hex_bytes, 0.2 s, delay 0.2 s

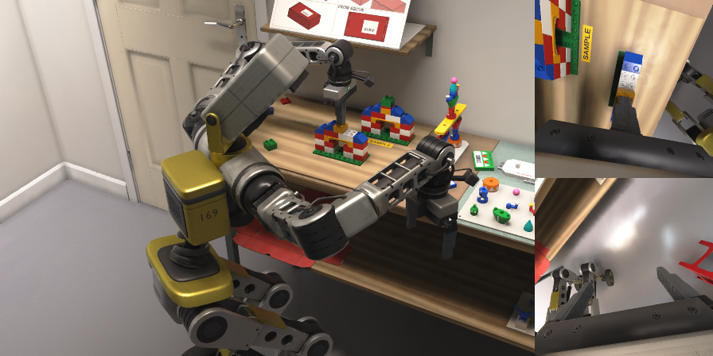R 273 916 1118, 0 100 0, 45 0 -89, 110. L 141 948 1714, 0 100 0, -55 0 -83, 0. Base. Camera 1074, -4 55 83, 100 8 0

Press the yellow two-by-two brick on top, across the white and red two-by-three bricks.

8008008008008008000008008007F9800800800FE7800800800
